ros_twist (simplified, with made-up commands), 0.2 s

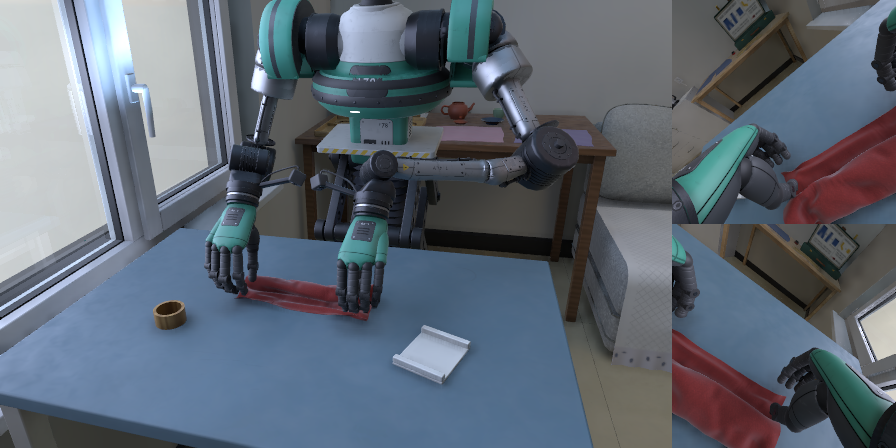R 482 -136 41, -1 5 -100, 100 0 -1, 29, tips 15 25 124, 21 69 126, 4 69 125, -13 69 121, -28 71 109. L 485 64 39, -1 -3 -100, -100 -1 1, 30, tips 15 -24 124, 21 -69 126, 4 -69 125, -13 -69 122, -28 -71 109. Base. Camera 1180 264 478, -88 -29 -39, -30 95 -3

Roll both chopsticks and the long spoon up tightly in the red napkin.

right_twist: {linear: {x: -0.002, y: 0.000, z: -0.014}, angular: {x: 0.00, y: 0.00, z: 0.00}}
right_gripper: {position: 0.029}
right_thumb: {thumb_x: 0.000, thumb_y: 0.000, thumb_z: 0.000}
right_index: {index_x: 0.000, index_y: 0.000, index_z: 0.000}
right_middle: {middle_x: 0.000, middle_y: 0.000, middle_z: 0.000}
right_ring: {ring_x: 0.000, ring_y: 0.000, ring_z: 0.000}
right_little: {little_x: 0.000, little_y: 0.000, little_z: 0.000}
left_twist: {linear: {x: -0.004, y: 0.000, z: -0.015}, angular: {x: 0.00, y: 0.00, z: 0.00}}
left_gripper: {position: 0.030}
left_thumb: {thumb_x: 0.000, thumb_y: 0.000, thumb_z: 0.000}
left_index: {index_x: 0.000, index_y: 0.005, index_z: 0.000}
left_middle: {middle_x: 0.000, middle_y: 0.000, middle_z: 0.000}
left_ring: {ring_x: 0.000, ring_y: 0.000, ring_z: 0.000}
left_little: {little_x: 0.000, little_y: 0.000, little_z: 0.000}
cmd_vel: {linear: {x: 0.000, y: 0.000}, angular: {z: 0.00}}
